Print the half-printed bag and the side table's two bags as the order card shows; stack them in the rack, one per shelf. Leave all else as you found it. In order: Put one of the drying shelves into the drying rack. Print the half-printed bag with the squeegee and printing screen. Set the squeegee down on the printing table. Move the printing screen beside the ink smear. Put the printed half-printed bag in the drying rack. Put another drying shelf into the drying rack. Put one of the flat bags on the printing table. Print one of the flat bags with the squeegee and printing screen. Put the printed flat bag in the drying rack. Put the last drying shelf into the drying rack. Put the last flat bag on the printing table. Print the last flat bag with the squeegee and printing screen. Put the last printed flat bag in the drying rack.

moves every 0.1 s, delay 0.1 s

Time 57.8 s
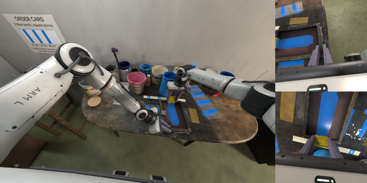C547 R565638358500600500400500502051e592550291 L549641306567574496494500400014e458532310 E506547

R486471501502501500500 L498489500
R471477502503502499500 L495481501
R459487504504503499500 L480484504
R451496504506503500500 L465492505
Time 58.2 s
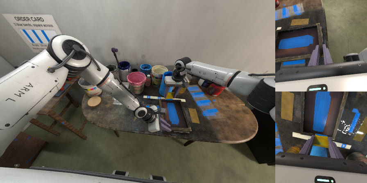C547 R557627359501600504400500504051e593545291 L547636306567574496494499400014e456528310 E506547

R448500504506503500500 L457498506500501499500
R448500505506503500500 L455500506
R451500505506504500500 L454500506500501500500
R456501503506503500500 L454500506
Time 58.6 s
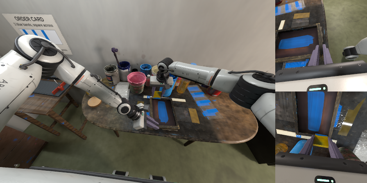C547 R534626361502599512400500509051e582545296 L528635308567574495493499400014e436528312 E506547

R470507502504502500500 L455500506501501500500
R484512501502501500500 L458501506
R494508501 L468506504
R499504500 L479512503
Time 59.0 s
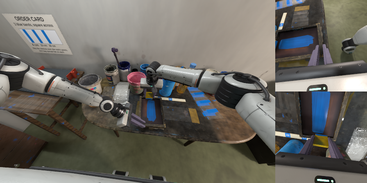C547 R523630362502598517401500512051e572546298 L509635311567574494492500400014e410535306 E506547

R501509500 L491514502
R501517500 L498513501
R500518500 L500508501
R500515500
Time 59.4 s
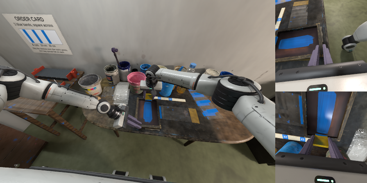C547 R523635362502598517401500512051e571549297 L505641311567574494492500400014e404542303 E506547

R500512500
R500508500
R500504500
hold
